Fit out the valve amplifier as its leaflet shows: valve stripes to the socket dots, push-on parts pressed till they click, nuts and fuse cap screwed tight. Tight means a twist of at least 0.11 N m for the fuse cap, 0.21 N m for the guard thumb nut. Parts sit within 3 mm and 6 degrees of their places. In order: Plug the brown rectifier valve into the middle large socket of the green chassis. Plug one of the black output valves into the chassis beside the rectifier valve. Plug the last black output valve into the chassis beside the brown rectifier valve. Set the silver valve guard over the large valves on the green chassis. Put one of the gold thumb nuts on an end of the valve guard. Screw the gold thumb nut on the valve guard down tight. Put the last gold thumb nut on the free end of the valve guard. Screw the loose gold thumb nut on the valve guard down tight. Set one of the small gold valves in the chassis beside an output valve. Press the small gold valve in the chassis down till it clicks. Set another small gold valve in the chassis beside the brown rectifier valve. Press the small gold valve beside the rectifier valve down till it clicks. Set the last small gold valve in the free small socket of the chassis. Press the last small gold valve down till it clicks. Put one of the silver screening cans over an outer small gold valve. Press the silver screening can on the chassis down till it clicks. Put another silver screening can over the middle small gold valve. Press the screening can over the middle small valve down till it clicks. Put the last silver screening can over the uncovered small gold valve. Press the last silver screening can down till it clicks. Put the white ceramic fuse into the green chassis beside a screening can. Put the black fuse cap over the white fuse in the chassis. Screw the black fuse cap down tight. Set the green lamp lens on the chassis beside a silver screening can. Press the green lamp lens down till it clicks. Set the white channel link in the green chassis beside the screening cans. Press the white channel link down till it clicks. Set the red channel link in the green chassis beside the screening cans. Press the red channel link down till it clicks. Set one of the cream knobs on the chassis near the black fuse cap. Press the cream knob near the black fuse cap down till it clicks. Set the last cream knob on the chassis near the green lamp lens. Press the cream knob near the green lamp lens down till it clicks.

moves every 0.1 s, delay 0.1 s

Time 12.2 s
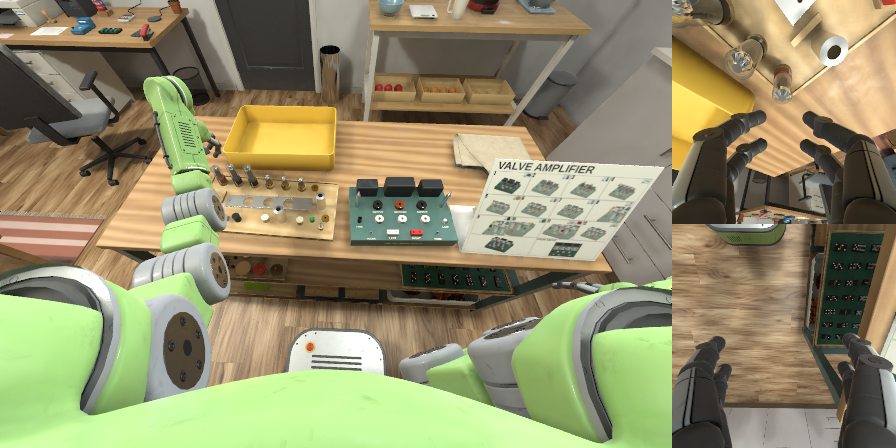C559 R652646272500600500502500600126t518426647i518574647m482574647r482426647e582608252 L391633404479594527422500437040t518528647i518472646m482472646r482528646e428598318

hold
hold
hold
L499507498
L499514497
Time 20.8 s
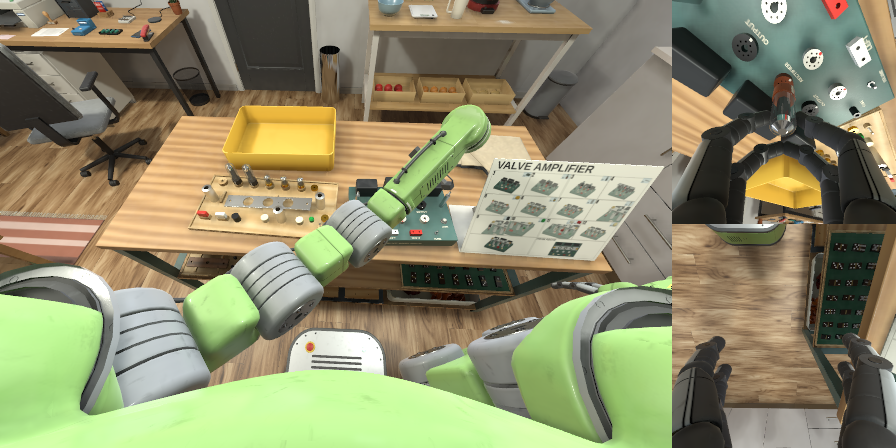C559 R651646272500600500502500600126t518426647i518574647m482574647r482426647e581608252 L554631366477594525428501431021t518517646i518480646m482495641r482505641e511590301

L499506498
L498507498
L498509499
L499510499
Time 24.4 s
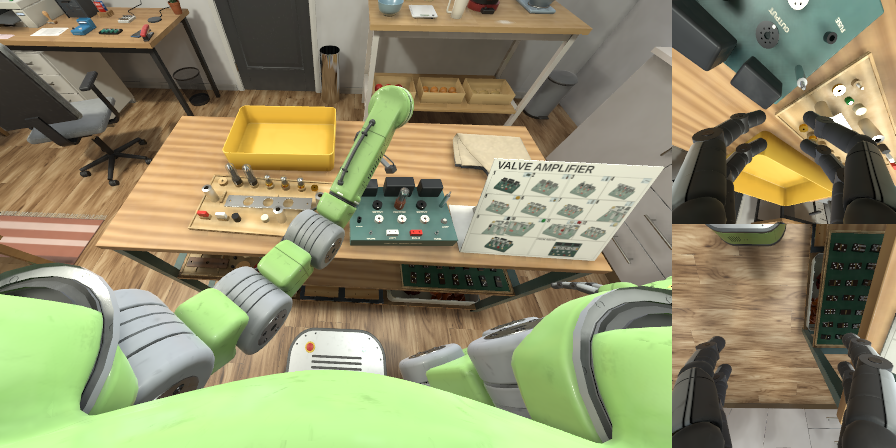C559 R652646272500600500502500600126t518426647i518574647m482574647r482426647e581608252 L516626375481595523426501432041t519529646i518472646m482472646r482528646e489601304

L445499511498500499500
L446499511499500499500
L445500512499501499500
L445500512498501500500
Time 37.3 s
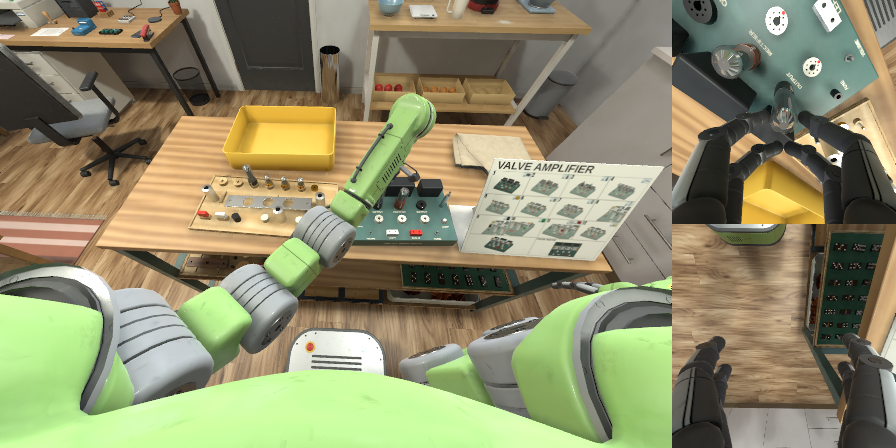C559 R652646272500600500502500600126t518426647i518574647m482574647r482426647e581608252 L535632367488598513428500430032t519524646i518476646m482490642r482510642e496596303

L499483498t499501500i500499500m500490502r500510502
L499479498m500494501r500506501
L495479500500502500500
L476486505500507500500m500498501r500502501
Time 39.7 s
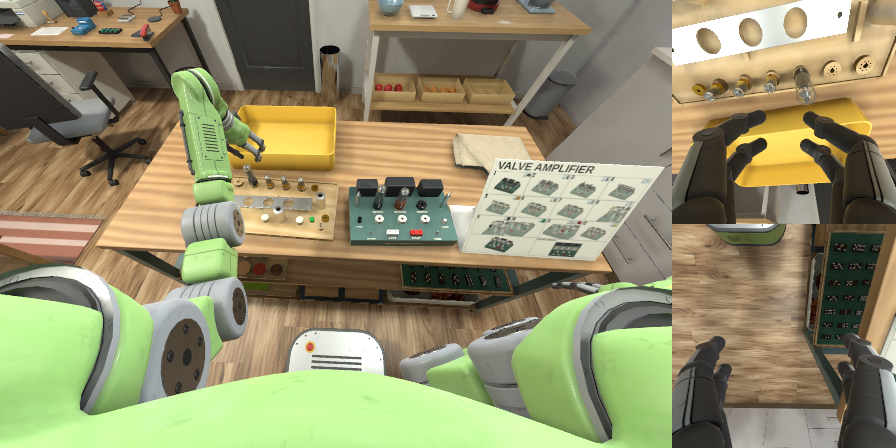C559 R652646272500600500502500600126t518426647i518574647m482574647r482426647e582608252 L431627399511595531405501531041t518529646i518472646m482472647r482528647e439598311

L493504501
L500500499
hold
hold
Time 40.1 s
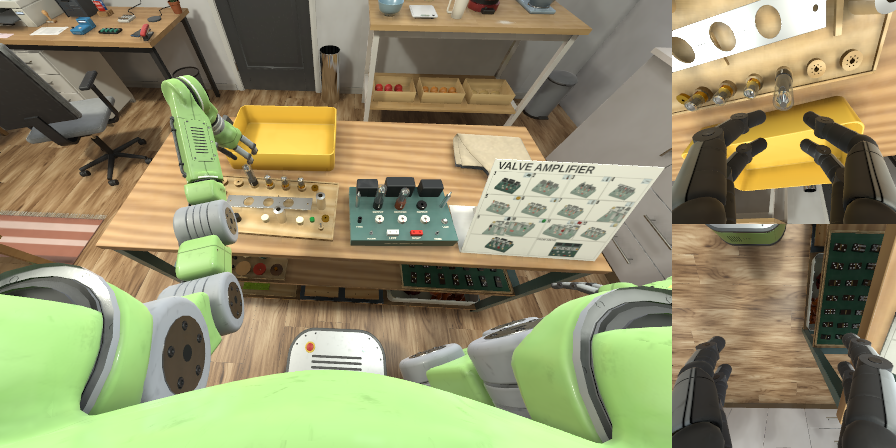C559 R652646272500600500502500600126t518426647i518574647m482574647r482426647e582608252 L426630401512594531407500536041t518529646i518472646m482472647r482528647e436599311

hold
L500500499
L501500499
hold
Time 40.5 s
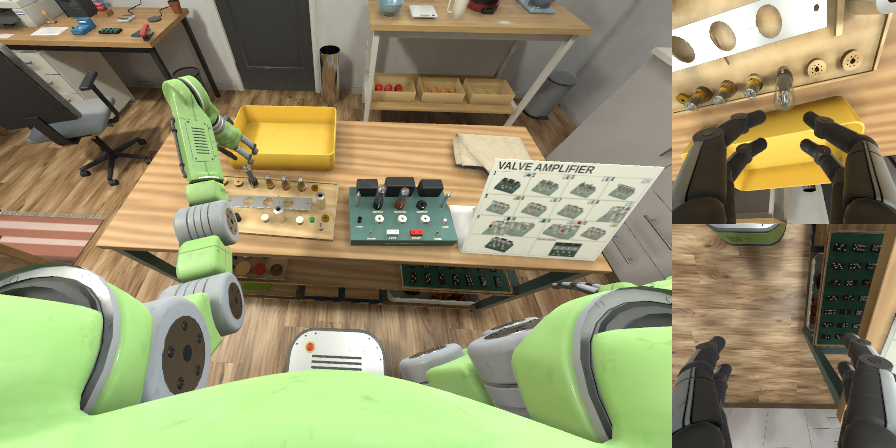C559 R652646272500600500502500600126t518426647i518574647m482574647r482426647e582608252 L426631401512594532407500536041t518529646i518472646m482472647r482528647e436599311

hold
hold
L499505500
L499511500
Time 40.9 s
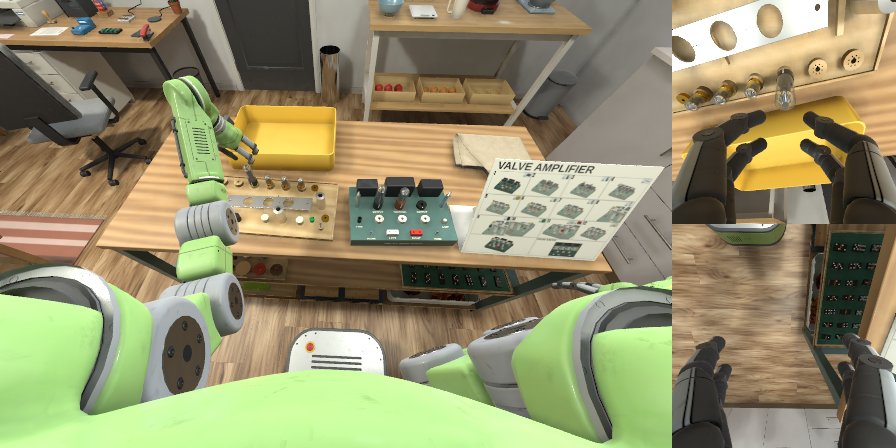C559 R652646272500600500502500600126t518426647i518574647m482574647r482426647e582608252 L426631401512594532407500536041t518529646i518472646m482472647r482528647e436599311

L499514500501500499500
L500514500
L500514500
L500515499500500500500
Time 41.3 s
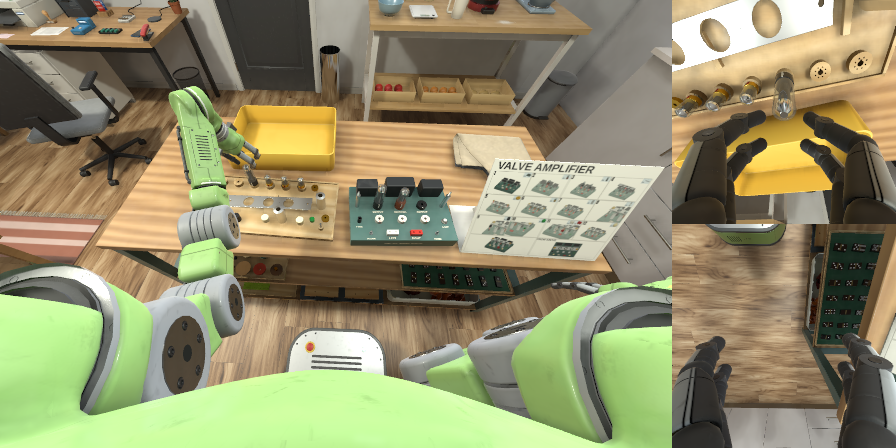C559 R652646272500600500502500600126t518426647i518574647m482574647r482426647e582608252 L426637401513594532407500536041t518529646i518472646m482472647r482528647e436602310

L499512499
L499507499
L500503499
hold
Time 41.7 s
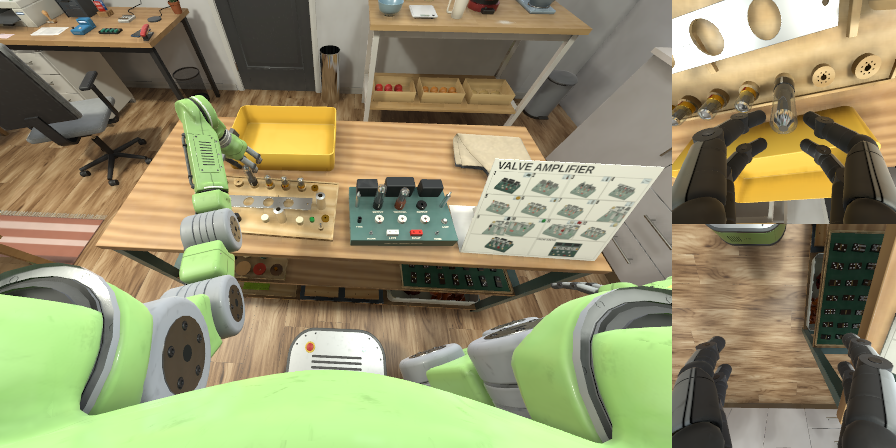C559 R652646272500600500502500600126t518426647i518574647m482574647r482426647e582608252 L426641401512594532407500536041t518529646i518472646m482472647r482528647e437604310

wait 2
Lt500495500i500505500m500506500r500494500
L499499499t500490500i500511500m500512500r500488500
Lt500489500i500512500m500512500r500488500
Lt500490500i500510500m500506499r500494499
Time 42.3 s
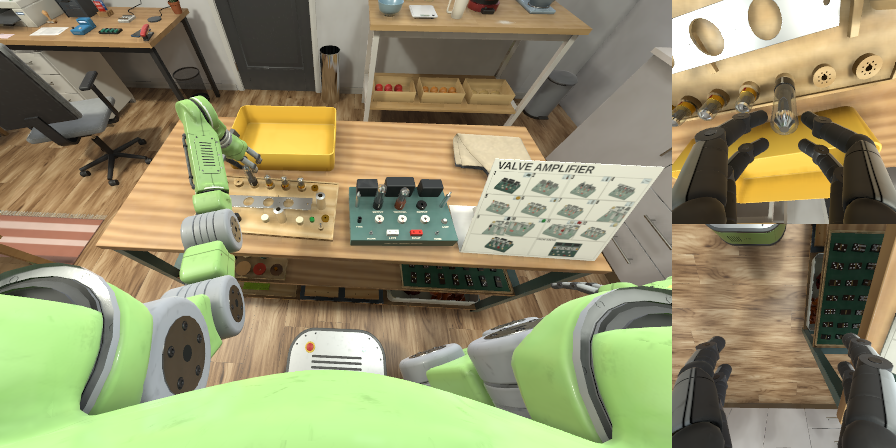C559 R652646272500600500502500600126t518426647i518574647m482574647r482426647e582608252 L426642401512594532407500536033t518524646i518476646m482476647r482524647e437604309

Lt500499500i500501500m500503500r500497500
Lt500488495i500519492m500517493r500483493
Lt500477489i500536481m500532483r500468483
Lt500469483i500544472m500538474r500462474
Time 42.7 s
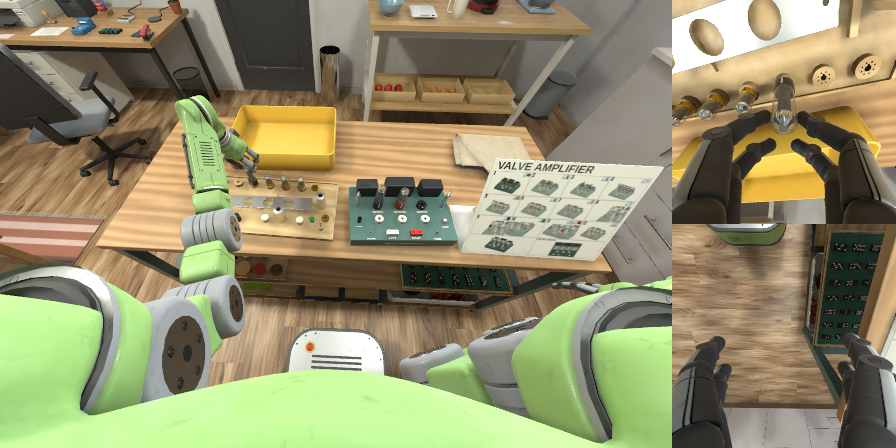C559 R652646272500600500502500600126t518426647i518574647m482574647r482426647e582608252 L426641401512594532407500536025t518520647i518479647m482486646r482514646e437604310

Lt500471484i500542475m500528481r500472481
Lt500470484i500543475
Lm500528482r500472482
Lt500470484i500544474m500529481r500471481
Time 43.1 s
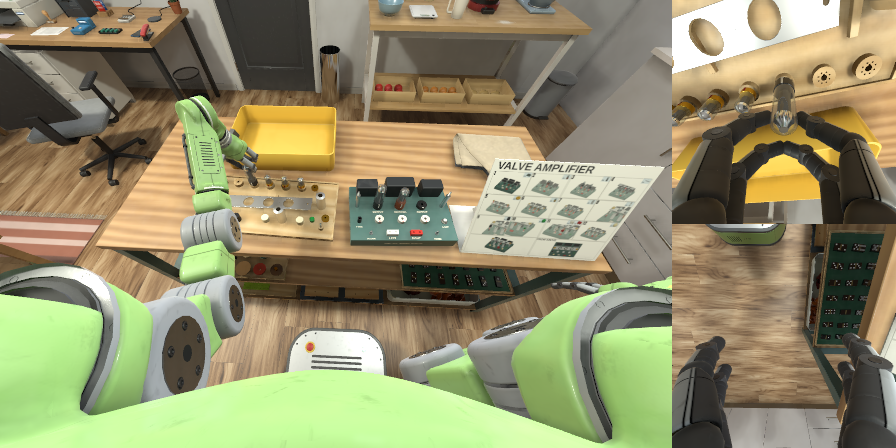C559 R652646272500600500502500600126t518426647i518574647m482574647r482426647e582608252 L426642401512594532407500536023t518519646i518480646m482495641r482505641e437604309

L500498499
L500496499
L500491499
L499486499
L499481499t500470485i500543475m500528482r500472482
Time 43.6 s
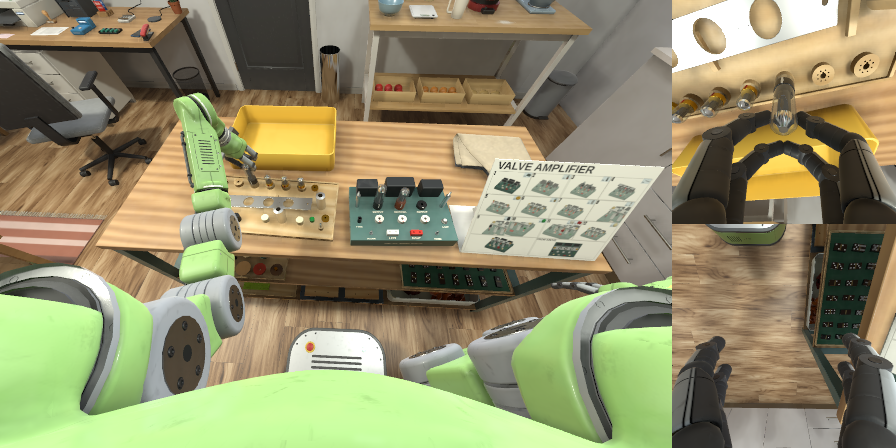C559 R652646272500600500502500600126t518426647i518574647m482574647r482426647e582608252 L426639401512594532407500536023t518519646i518480646m482495642r482505642e437604310

L499476499
L500479499
hold
L500498499t500471485i500542476m500527482r500473482
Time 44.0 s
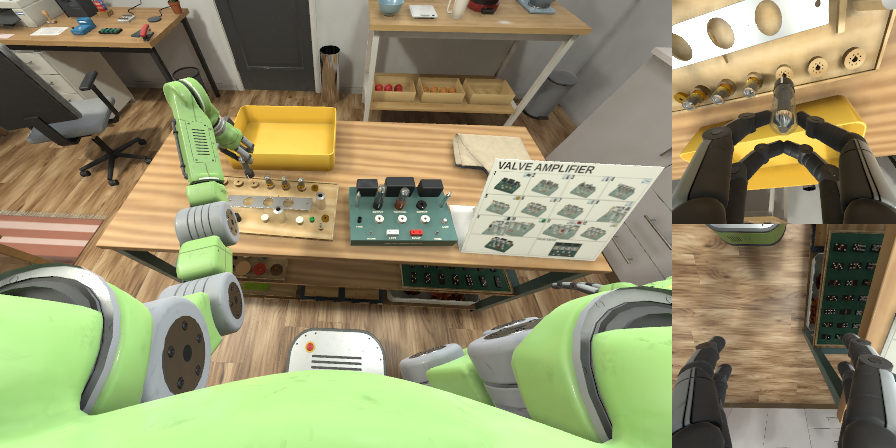C559 R652646272500600500502500600126t518426647i518574647m482574647r482426647e582608252 L426631401512594532407500536023t518519646i518480646m482495642r482505642e436600311

hold
Lt500472486i500541477m500526483r500474483
L502490498
L507474497
L516463495
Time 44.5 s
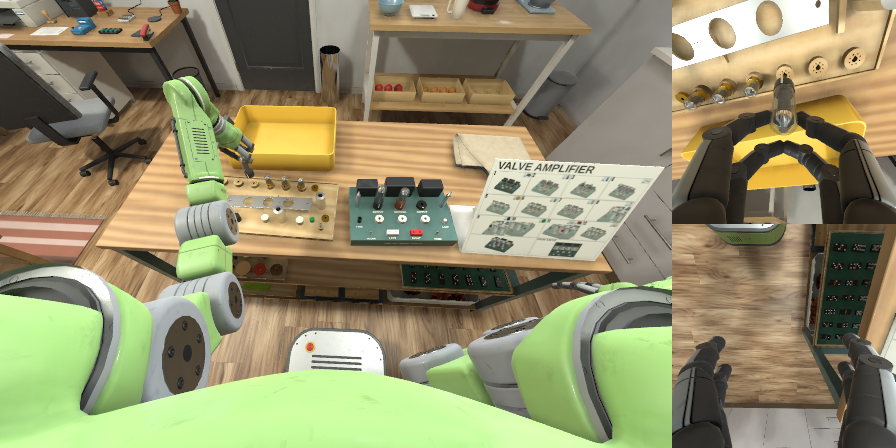C559 R652646272500600500502500600126t518426647i518574647m482574647r482426647e582608252 L426630401513594532407500536023t518519646i518480646m482495642r482505642e436599311

L526463493
L536468492500499500500
L542473491
L546477490
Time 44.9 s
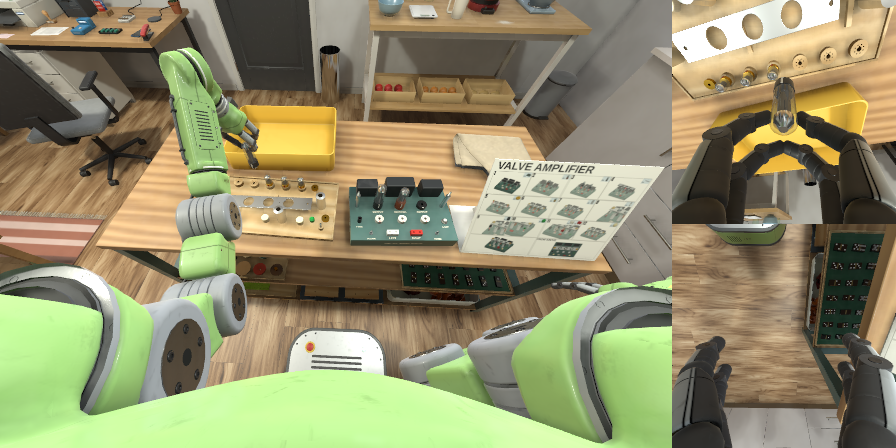C559 R652646272500600500502500600126t518426647i518574647m482574647r482426647e582608252 L437615399512594533406500535023t518519646i518480646m482495642r482505642e441593312

L547481489499499500500
L548484488
L549487488
L549489489
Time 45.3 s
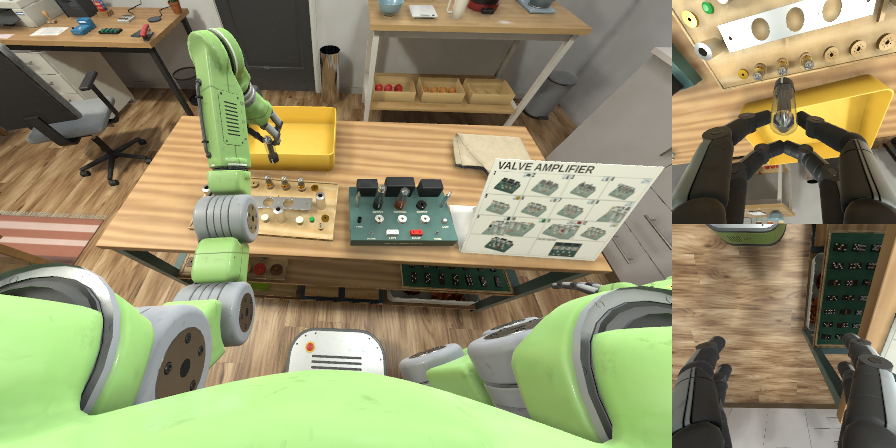C559 R652646272500600500502500600126t518426647i518574647m482574647r482426647e582608252 L457607394511594533406499534023t518519646i518480646m482495642r482505642e451591310

L550491489499499499500
L550493488
L549494488
L549495488500500500500
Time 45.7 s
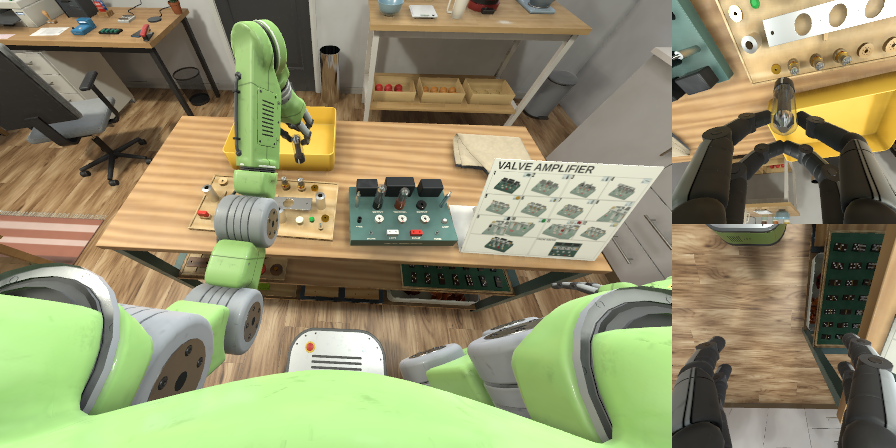C559 R652646272500600500502500600126t518426647i518574647m482574647r482426647e581608252 L479603389511594532406500533023t518519646i518480646m482495642r482505642e462590308

L549496488500499500500
L550498488
L550499488e525498497
L549499488500500499500e525496496
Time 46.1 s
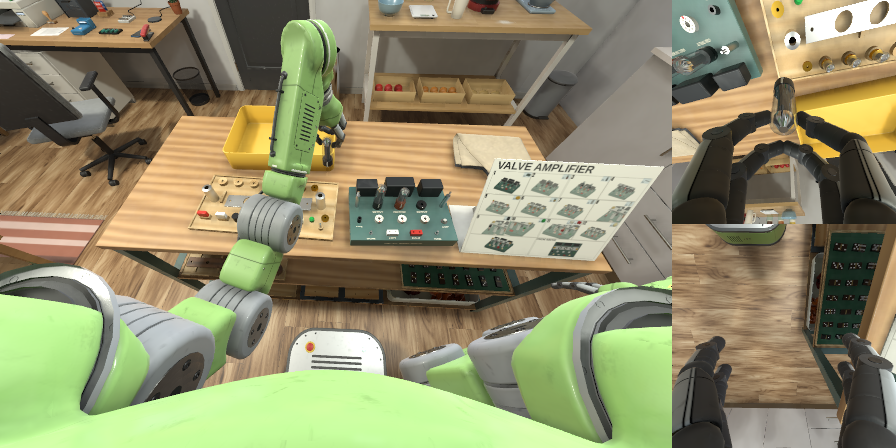C559 R652646272500600500502500600126t518426647i518574647m482574647r482426647e581608252 L501602384510594532405500532023t518519646i518480646m482495642r482505642e473589306

L549499488500499499500e526496496
L550499488
L549499488
L549499488501499499500
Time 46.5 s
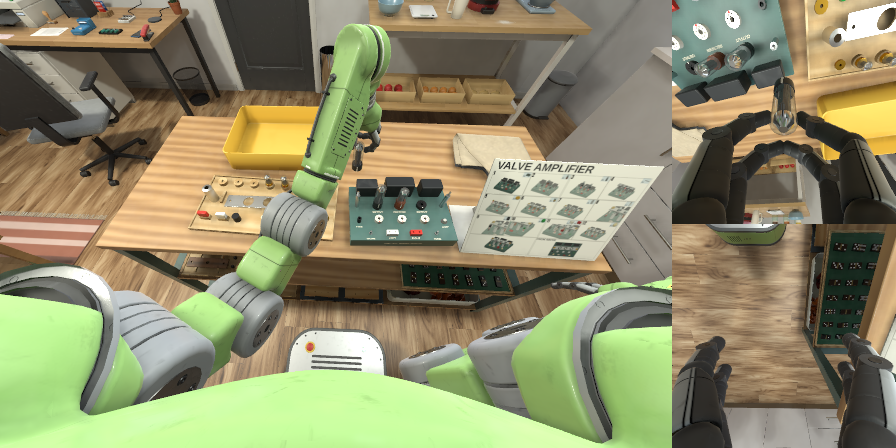C559 R652646272500600500502500600126t518426647i518574647m482574647r482426647e581608252 L523602379510594532405500531023t518519646i518480646m482495642r482505642e485587305

L549499488
L549499488
L549499488
L549501488500499499500
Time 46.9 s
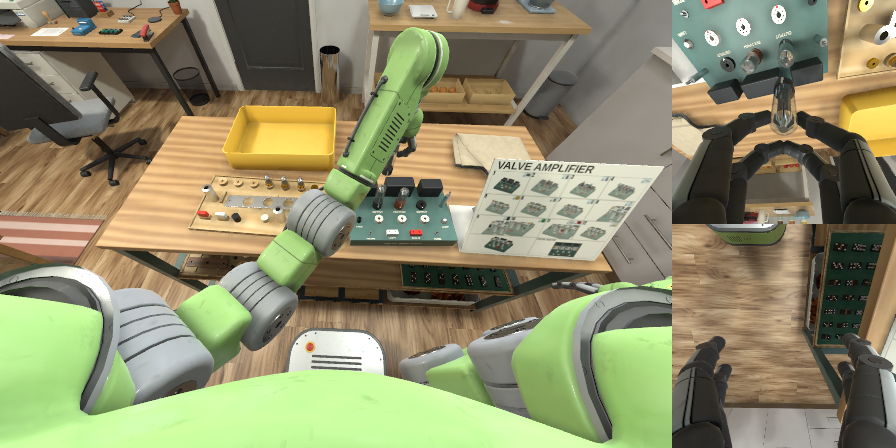C559 R652646272500600500502500600126t518426647i518574647m482574647r482426647e581608252 L545602375510594533404500529023t518519646i518480646m482495642r482505642e497584304

L549504488
L545511489
L539519490501500499500
L530527492
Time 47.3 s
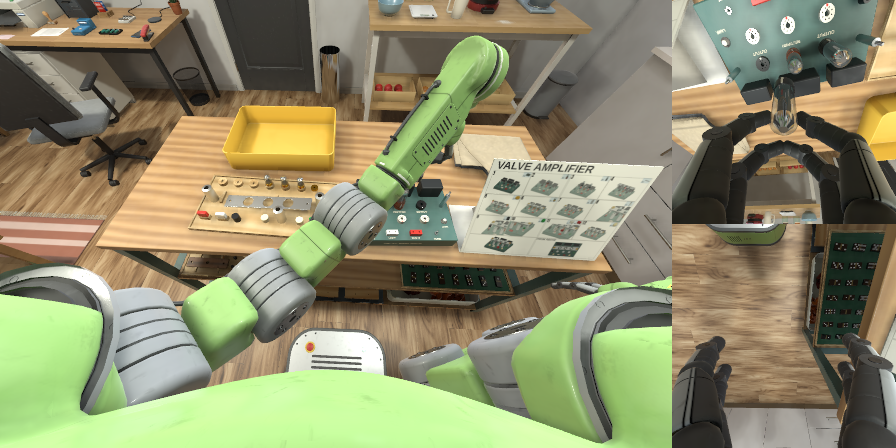C559 R651646272500600500502500600126t518426647i518574647m482574647r482426647e581608252 L566604370509594532404500528023t518519646i518480646m482495642r482505642e509579302

L520532495501500499500
L510535497
L504536498
L500529499
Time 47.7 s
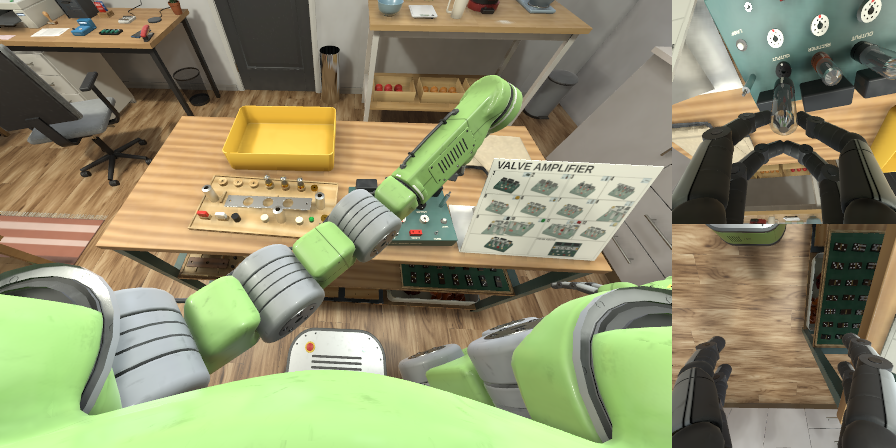C559 R651646273500600500502500600126t518426647i518574647m482574647r482426647e580608252 L576618367509594533404500528023t518519646i518480646m482495642r482505642e513582300

L499513499
L498502499
hold
hold
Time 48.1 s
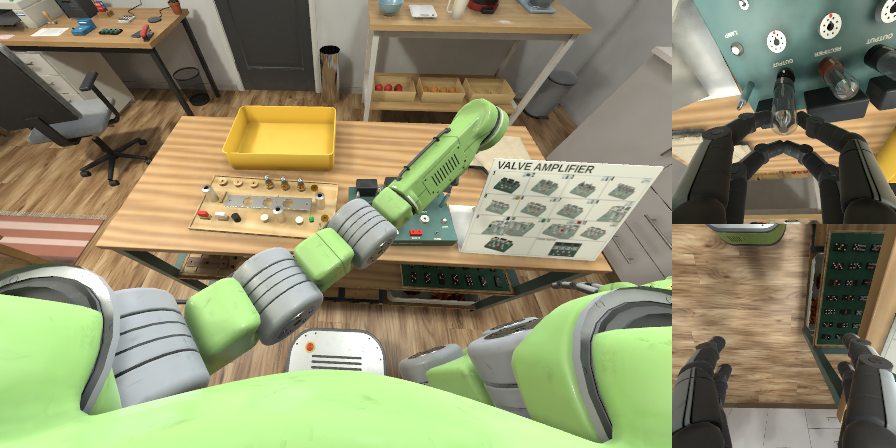C559 R651646272500600500502500600126t518426647i518574647m482574647r482426647e581608252 L577626367510594533404500528023t518519646i518480646m482495642r482505642e513586299

hold
hold
L498498499
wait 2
L498499499
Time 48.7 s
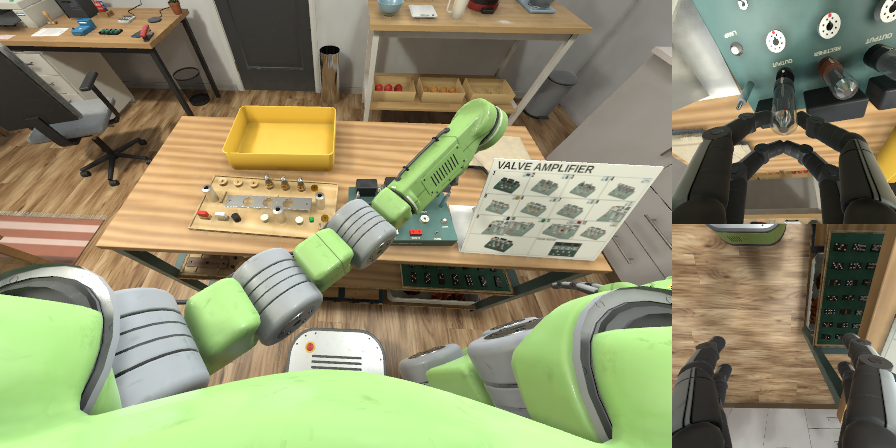C559 R651646272500600500502500600126t518426647i518574647m482574647r482426647e581608252 L577625367510594533404500528023t518519646i518480646m482495642r482505642e512586299

hold
L498500499500499500500
L498504499499498501500
L498508499498496501500
L498508499
L498507499
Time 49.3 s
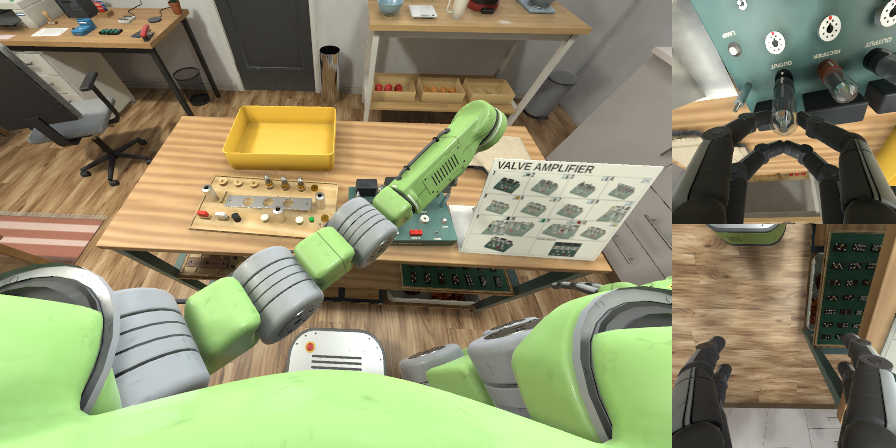C559 R651646272500600500502500600126t518426647i518574647m482574647r482426647e581608252 L576627367508594532403500525023t518519646i518480646m482495642r482505642e513585299

L498506499
L498507499
L498509499
L499510499
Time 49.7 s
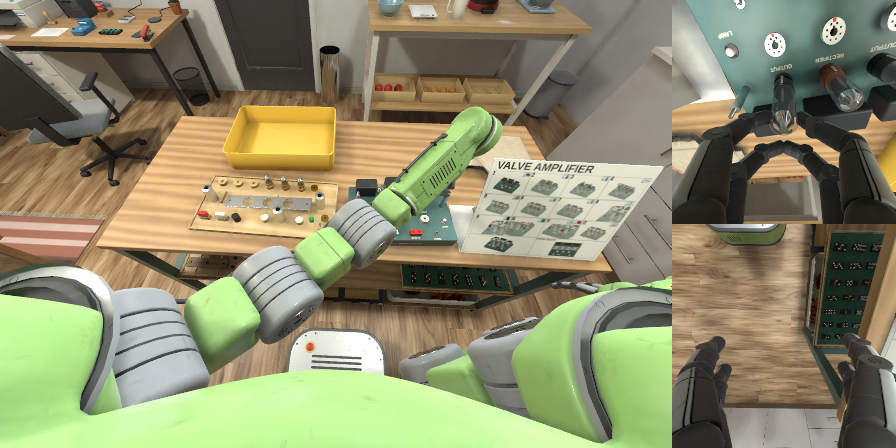C559 R651646272500600500502500600126t518426647i518574647m482574647r482426647e581608252 L576631367508595532403500524023t518519646i518480646m482495642r482505642e513587299

L498513498
L498518498
L498519499
L498517499t500471486i500542476m500527482r500473482
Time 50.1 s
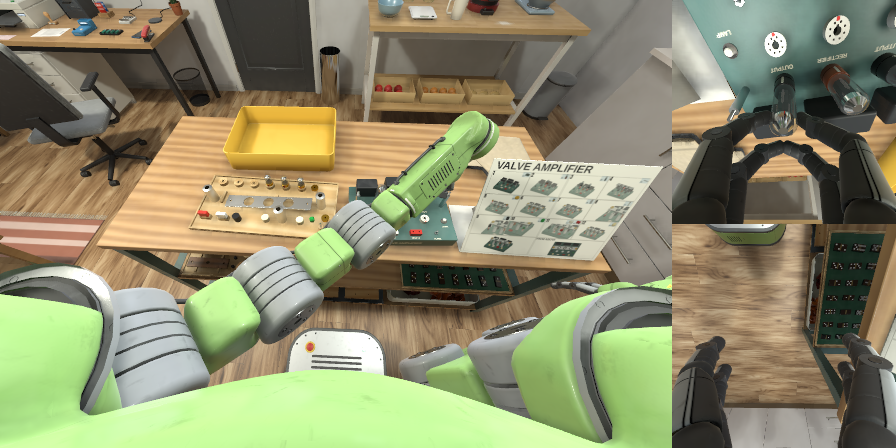C559 R652646273500600500502500600126t518426647i518574647m482574647r482426647e581608253 L577632368509594532403501524022t518518645i518480646m482495642r482505642e513588300

L498511500t500470485i500544475m500529480r500471480
L498504500
L498499500
L498496499
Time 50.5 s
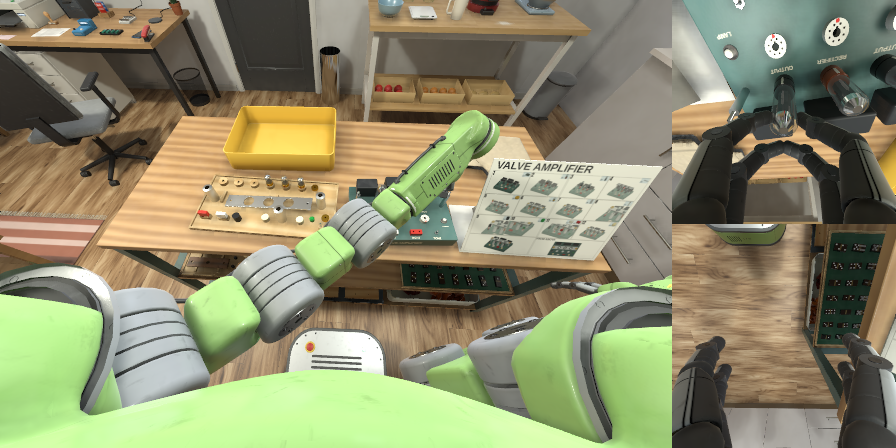C559 R652646273500600500502500600126t518426647i518574647m482574647r482426647e581608253 L577632368508595531403500524022t518518645i518480646m482495642r482505642e513587300

L498495499
hold
hold
L498497500t500484494i500524490m500515492r500485492
